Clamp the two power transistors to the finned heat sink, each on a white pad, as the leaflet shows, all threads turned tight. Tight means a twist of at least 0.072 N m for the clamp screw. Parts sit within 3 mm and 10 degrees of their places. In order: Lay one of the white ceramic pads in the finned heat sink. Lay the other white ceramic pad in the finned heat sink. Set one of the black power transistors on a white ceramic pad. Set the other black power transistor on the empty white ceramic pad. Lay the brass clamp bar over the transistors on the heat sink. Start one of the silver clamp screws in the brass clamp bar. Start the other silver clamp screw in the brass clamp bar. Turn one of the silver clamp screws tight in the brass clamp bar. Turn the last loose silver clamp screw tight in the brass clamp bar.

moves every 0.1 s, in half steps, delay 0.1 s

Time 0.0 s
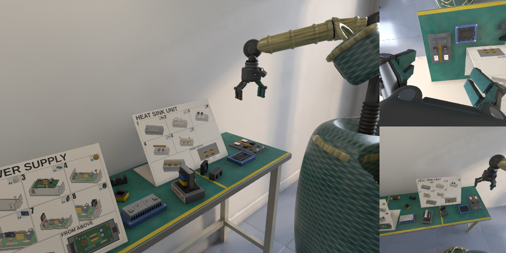C520 R574576561500600500406500467112e685498519

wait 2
R502500501 B500500501
R503500503 B499500502
R501500504 B498500504
R503498503500502500500 B498500505
R504500507 B498500506
R509500510500502500500 B497500507
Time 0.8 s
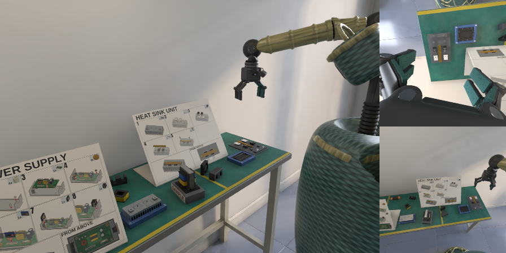C520 R573576560500600500406500466112e684498519

R511500510500502500500 B497500509
R511498510500502500500 B497500510
R512500514500504500500 B496500510
R517500516500504500500 B495500511
R521498517500504500500 B495500513
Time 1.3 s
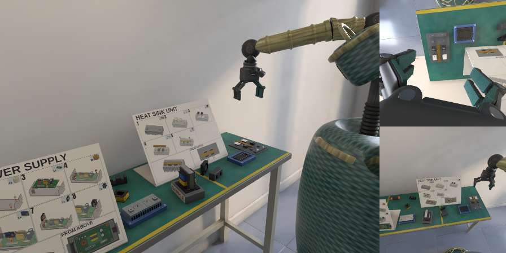C520 R571576560500600499406500466112e683498519

R519500518500504500500 B495500514
R520502522502506500500e516504506 B494500514
R522498521502506500500 B494500515
R526498522500506500500 B494500516
R525500525500506500500 B493500518
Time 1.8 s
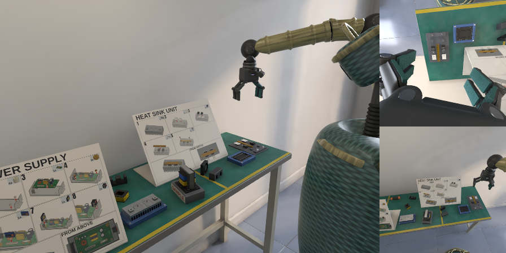C520 R571576559500600500406500465112e683499521

R527500526500506500500 B493500519
R529498526500506500500 B493500519
R532500529500508500500 B492500519
R535500532500508500500e526508506 B492500520
R535498530500508500500e527510508 B492500521
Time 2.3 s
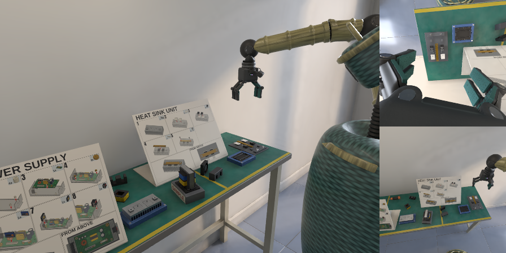C520 R569576559500600499407499465112e683500521

R535500532500508498500e524508506 B492500522
R535502532501508498500e524504504 B491500523
R538500534502508500500e528504503 B491500523
R539498533500510500500e530506505 B491500523
R542500537500510500500 B491500524
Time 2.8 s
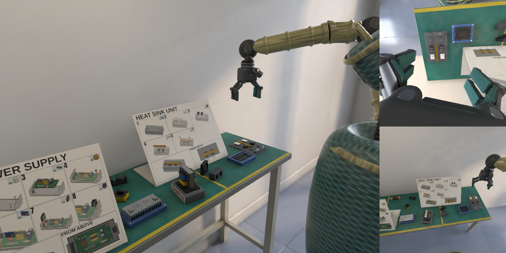C520 R568576559500600500407500464112e683502523

R540500537500508500500 B490500524
R540498535500508500500 B490500524
R542498537502510500500e533508506 B491500525
R543500539502510500500 B491500525
R543502539500510498500 B490500525
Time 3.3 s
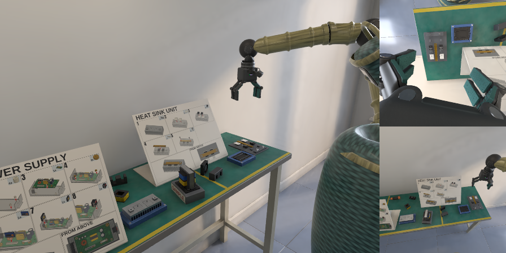C520 R568576559499600500407499463112e683504524

R544498536500510498500 B490500525
R544498536500510500500 B490500526
R545500540500510500500e537512507 B490500526
R547500540502510500500e537512509 B490500525
R545500540502510500500e537510507 B490500525
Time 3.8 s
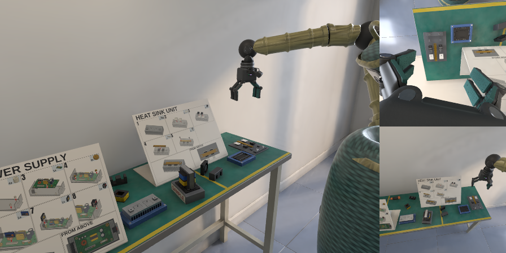C520 R568576558500600499407500463112e684507526

R544498536500510500500e534508506 B491500525
R545500538500510500500e534510504 B491500525
R545500538500510500500e534510506 B490500524
R547500538500510498500e534510506 B490500524
R544498536502510500500e534508504 B491500523
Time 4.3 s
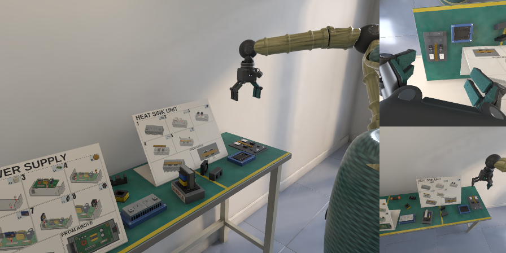C520 R568576559499600499407499464112e685509527

R540500535502510500500e534510504 B491500523
R542500535500510500500e532510504 B491500523
R544498534500510500500e533510506 B492500522
R541500533500508498500e533510506 B492500521
R539500533500508498500e530512505 B492500520
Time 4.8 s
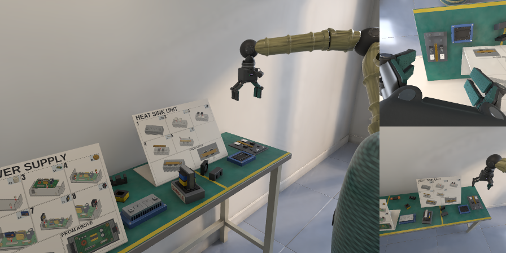C520 R569576559499600499407499464112e686512530

R539500531502510500500e532512504 B492500520
R538498529502508500500 B492500519
R536500528500508500500 B493500518
R536498528500508500500e529514507 B493500518
R534500527500508498500e529522515 B494500517
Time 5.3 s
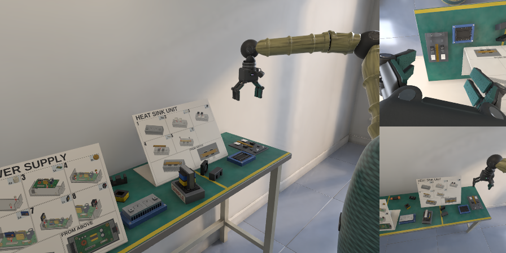C520 R570576559499600499406499465112e688516531

R534500527500506500500e530528521 B494500515
R531500525502506500500e531536525 B494500514
R533500523502506500500e528540528 B494500514
R526500520500506500500e525538527 B495500513
R525498518500506498500e522534523 B496500512
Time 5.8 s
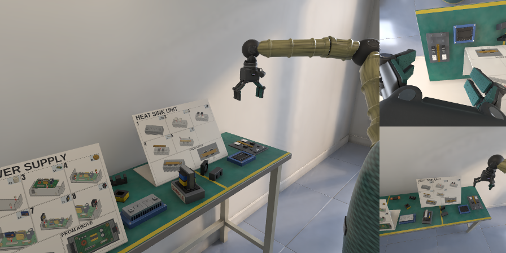C520 R572576560500600500406500465112e690525538

R525500518500506498500e520532520 B496500510
R523500517500506500500e521530517 B496500509
R522498515e519526516 B497500508
R519498512500502500500e516522513 B497500507
R515500511500504500500e513520511 B497500506
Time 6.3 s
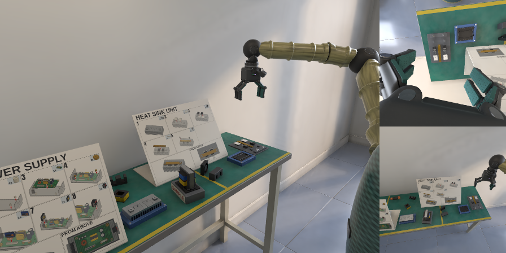C520 R573576561500600500406499466112e692532543

R515500509e510516508 B498500505
R512498507500502500500e510512506 B499500504
R510500506500502498500e507510504
R509500504 B499500501
R509500502502502500500
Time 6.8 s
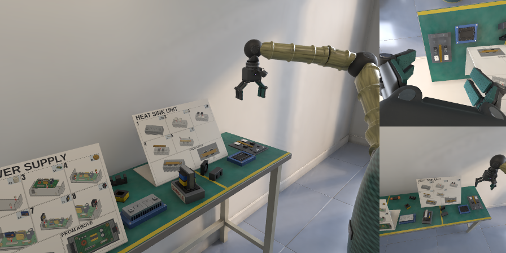C520 R574576561500600499406500467112e693536545

R506498500
R504498501
hold
hold
hold
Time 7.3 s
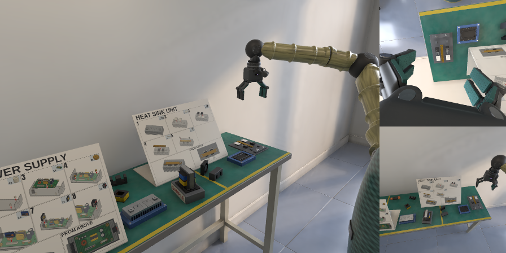C520 R576576562500600500405500468112e694537545

hold
hold
hold
R500500498e501496506
Re502492508
Re504486507
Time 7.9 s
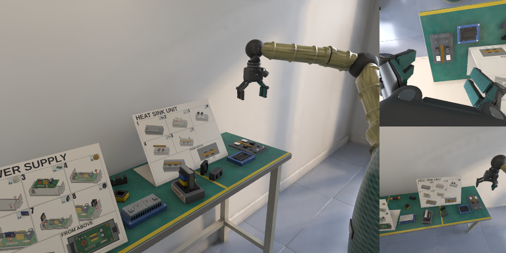C520 R576576562500600500405500468112e694536546

Re504486507
Re504482509
R500502498e504480509
Re504476509
Re504476509
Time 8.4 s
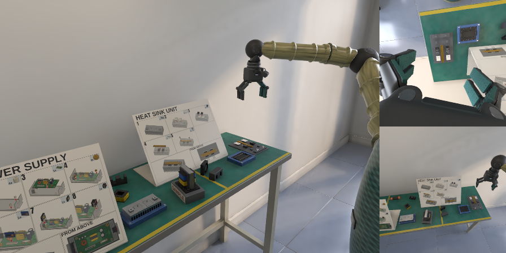C520 R576576562500600500405500468112e695532548

Re504476509
Re502476510
R500498500e502476510
Re502478508
Re502480508
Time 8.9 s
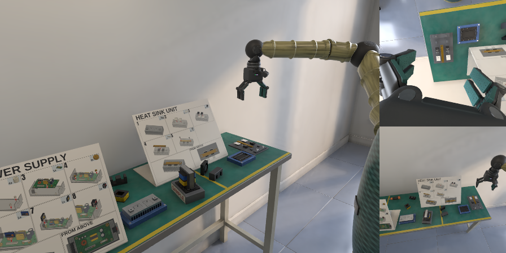C520 R576576562500600500405500468112e696525550

R500498498e501482506
Re501482504
Re501488504
hold
Re500496502
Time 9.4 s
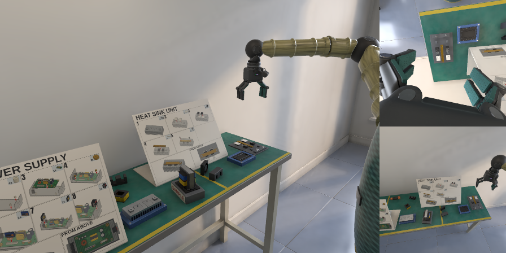C520 R576576562500600500405500468112e696520552

hold
hold
hold
hold
R494506501500498500460e495508505
R487518505500494500460e489520513
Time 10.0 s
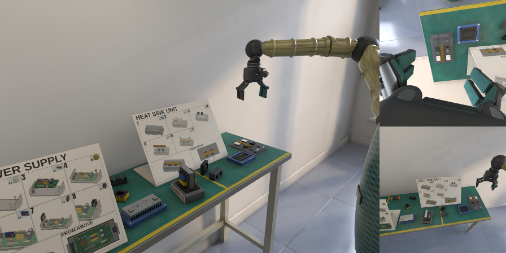C520 R576576562500600500405500468112e696520552

R478538512500490500460e479540524
R467556517500486500460e470550528
R460572523500482500460e460536523
R455578524500480500471e454514514
R452580523500478502500e451506510
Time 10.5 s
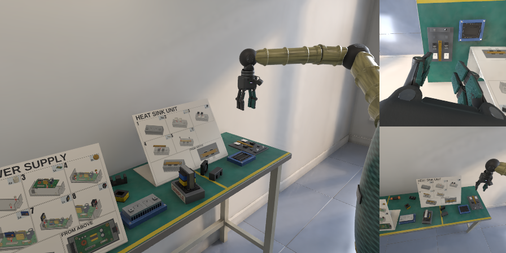C520 R569588566501600500409500458046e689529557

R454582522502478501500e453510510
R462588522502478501500e454508508
R470588518500478502500e457500503
R480576509500482502500e468504504
R488558503500486502500e481510505
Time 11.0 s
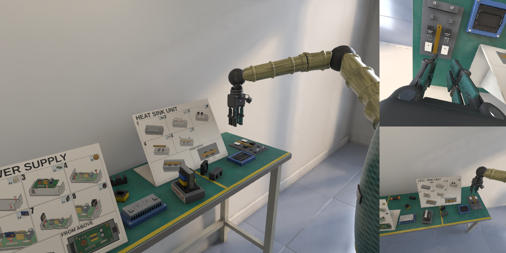C520 R559612572501600500420500440030e676530559

R496540501500490502500e491512504
R500524500
R500508498
R500502498
R500500498
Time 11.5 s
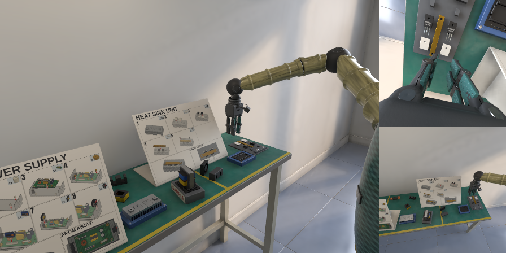C520 R557622573500600500424500435030e673532560

R500500498500498500500
hold
hold
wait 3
R500496498
hold
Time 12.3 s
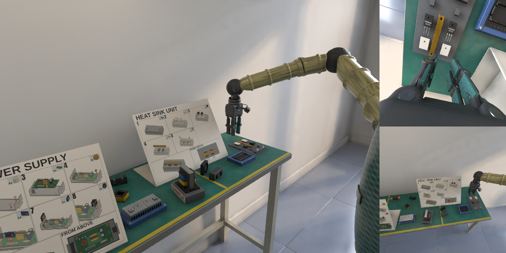C520 R557623573500600500425500434030e673532560

hold
hold
Re503512505
Re509530510
Re512542514
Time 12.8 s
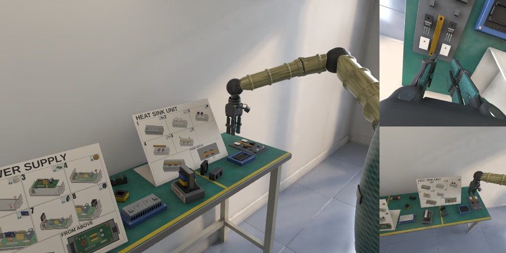C520 R557622573500600500425500434030e673533561

Re512544514
Re509542512
Re509540510
Re506538509
Re506536509
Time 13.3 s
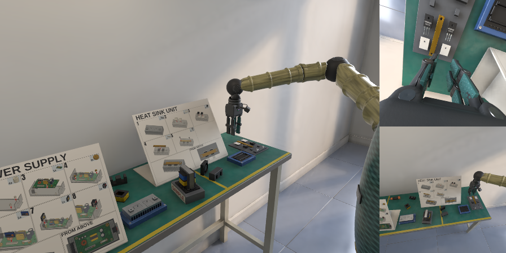C520 R557622573500600500425500434030e675544564

Re508538508
R500500498e506534507
Re501532506
Re503530505
Re505532505
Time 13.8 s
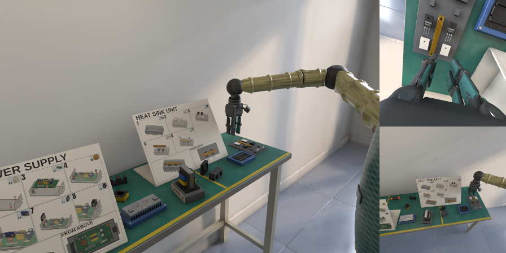C520 R557622573500600500425500434030e677554566

Re501528504
Re503526503
Re501528504
Re503530503
Re499524502
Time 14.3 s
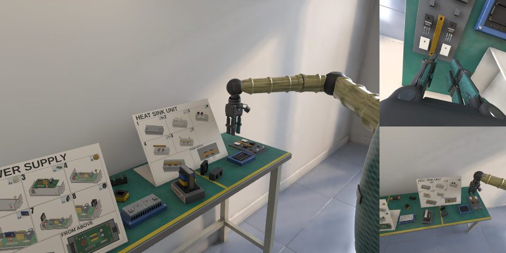C520 R557622573500600500425500434030e677563567

Re499526502
Re499526502
Re500524502
Re502524501
hold
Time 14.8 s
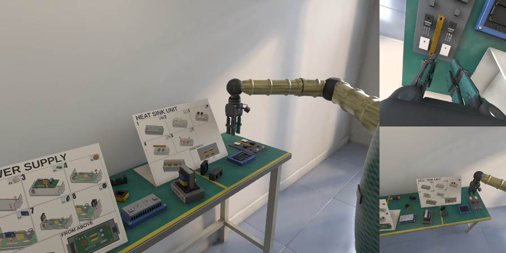C520 R557622573500600500425500434030e677570568

hold
hold
hold
R500502500502502500500
R499508502
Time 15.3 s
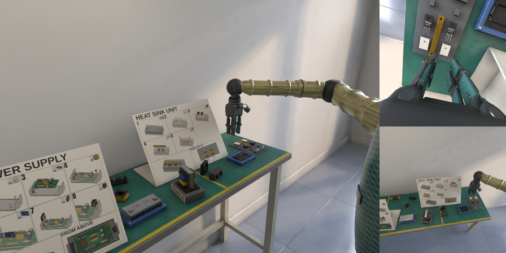C520 R557622573500600500425500434030e677570568

R499516502
R499526504500502500500
R499532502
R498536500e496514501
R498534500
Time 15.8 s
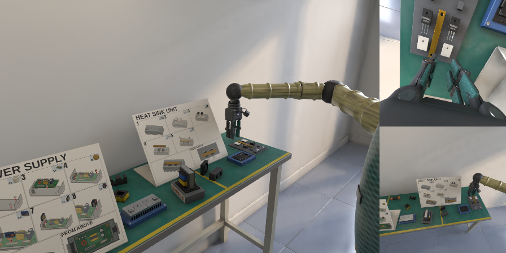C520 R557629574500600500424500435030e677571568

R500530500
R501518498
R500510498
R500504498
hold
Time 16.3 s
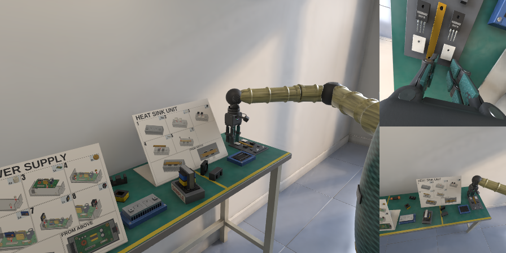C520 R557635574500600500424500435030e677573568

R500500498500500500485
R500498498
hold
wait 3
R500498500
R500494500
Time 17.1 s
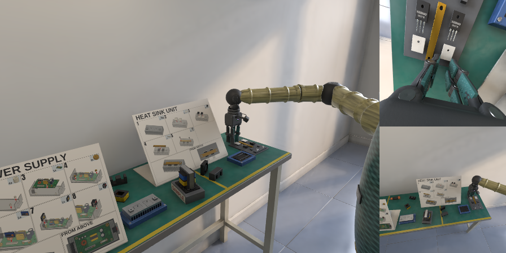C520 R557635574500600500424500435023e677573568

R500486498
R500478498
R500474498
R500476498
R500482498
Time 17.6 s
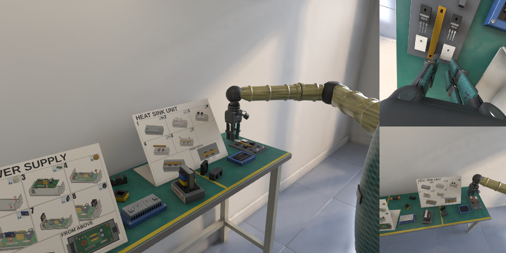C520 R557631574500600500424500435024e677572568

hold
hold
hold
R500486498
R500468498
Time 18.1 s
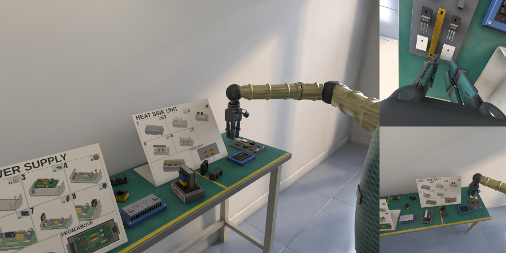C520 R557629574500600500424500435023e677572568

R499440494500492500500
R497416486500482500500e494484500
R487400466500466500500e477482500
R479400441500452498500e467476500
R469412419501446498500e454470499
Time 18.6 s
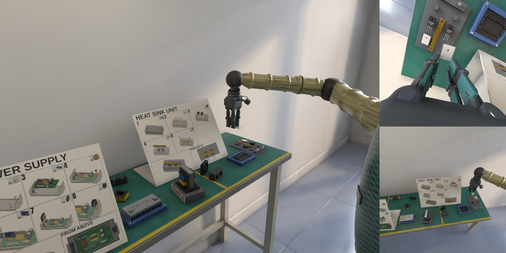C520 R554607567500600500442500419023e673567568

R463428402500444498500e448474499
R458444393500444498500
R456452394500446500500
R451460391500446500500e432474493
R447470390498444500500e421480489
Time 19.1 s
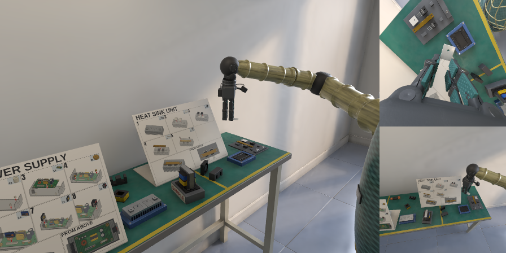C520 R544592542500600501485501401023e661560567

R441480389498444499500e414484487
R437488390500446500500e409484482
R435496393500446500500e408484478
R435500391500446500500e402490473
R433506393498446500500e401496469
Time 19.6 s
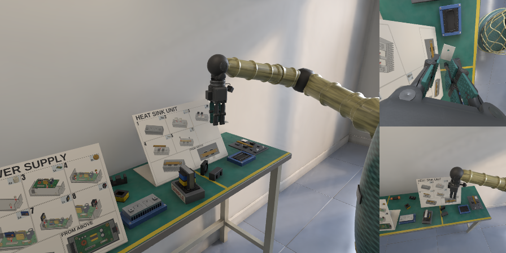C520 R526588510501600501541501409023e631554561

R430512396498446500500e402498465
R428514397498444500500e401498459
R430516396500444500500e402502455
R428518397500446502500e402500449
R429520399500446502500e406504446
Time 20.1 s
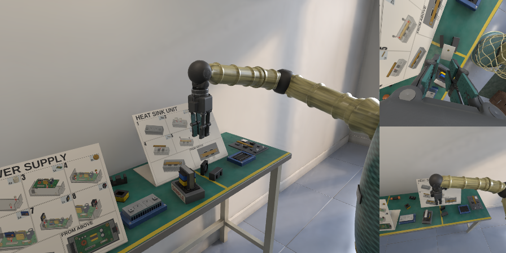C520 R507592481501600500581499442023e604554549

R429522400500446502500e407510441
R427524401500446500500e407512435
R427526401498446500500e410514430
R427524399499444502500e415512427
R427524399500444502500e415510418
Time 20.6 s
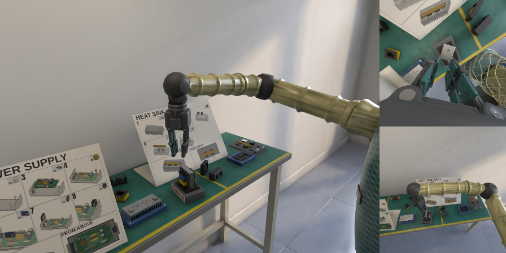C520 R489598457501600500599499485023e583556535

R427524401500446502500e421514417
R427526401500446502500e426514414
R430532404499446502500e430516411
R434550412499446502500e437526415
R444568426500446502500e451536428
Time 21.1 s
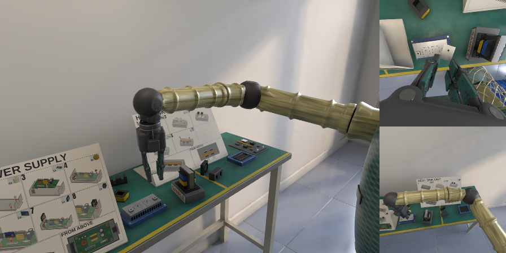C520 R468608428501600500591499541023e558562506

R464576456500454502500e470538456
R483572482499466502500e485540483
R495550497499478502500e498530500
R500530502500486500500e503518505
R500514502
